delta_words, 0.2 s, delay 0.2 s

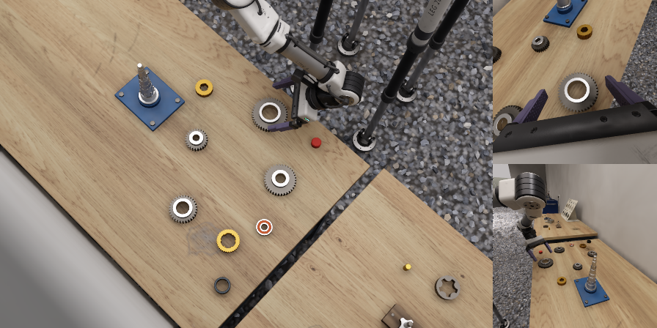R 108 1466 644, -72 69 9, 11 0 99, 110. Base. Camera 1528, 2 95 32, 100 -2 0

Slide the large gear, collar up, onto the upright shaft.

R left 10 down 40 away 3 tipaway 0 close 26
